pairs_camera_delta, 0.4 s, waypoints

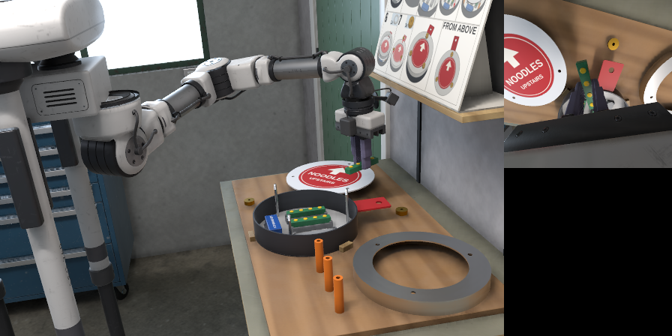R 251 -13 1184, 14 92 36, 54 24 -81, 15. Base. Camera 564, -10 -93 -35

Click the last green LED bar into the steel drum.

position x=-108 y=+63 z=-87 rotation rx=+2.4 ry=+20.4 rz=+9.8 grip=-15 | base forward=+0 left=+0 turn_left=+0.0
